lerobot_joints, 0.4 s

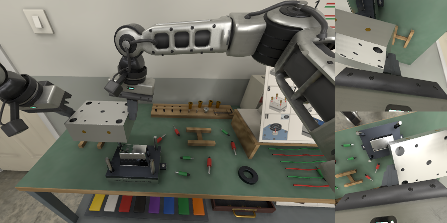R joints 111 24 -103 91 -71 77 -93, 470 -48 185, 6 13 -99, 38 91 15, 0. L joints 110 44 -106 101 95 -55 33, 534 122 187, 40 -33 -85, 45 88 -13, 0. Torso joints 396. Base. Head -21 36. Camera 124 -31 444, 75 -28 -60, -35 -94 0
{"right_j1.pos": 111.1, "right_j2.pos": 24.3, "right_j3.pos": -102.8, "right_j4.pos": 91.3, "right_j5.pos": -70.9, "right_j6.pos": 77.4, "right_j7.pos": -93.5, "right_grip.pos": 0, "left_j1.pos": 110.3, "left_j2.pos": 43.7, "left_j3.pos": -106.1, "left_j4.pos": 100.8, "left_j5.pos": 94.6, "left_j6.pos": -55.5, "left_j7.pos": 32.9, "left_grip.pos": 0, "t1.pos": 396.1, "forward.pos": 0.0, "left.pos": 0.0, "turn_left.pos": 0.0, "pan.pos": -20.7, "tilt.pos": 36.4}

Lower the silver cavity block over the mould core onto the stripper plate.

{"right_j1.pos": 115.3, "right_j2.pos": 35.9, "right_j3.pos": -100.8, "right_j4.pos": 108.0, "right_j5.pos": -70.4, "right_j6.pos": 76.4, "right_j7.pos": -87.6, "right_grip.pos": 0, "left_j1.pos": 115.0, "left_j2.pos": 42.1, "left_j3.pos": -105.3, "left_j4.pos": 113.9, "left_j5.pos": 91.4, "left_j6.pos": -54.6, "left_j7.pos": 48.1, "left_grip.pos": 5, "t1.pos": 396.6, "forward.pos": 0.0, "left.pos": 0.0, "turn_left.pos": 0.0, "pan.pos": -20.7, "tilt.pos": 36.4}
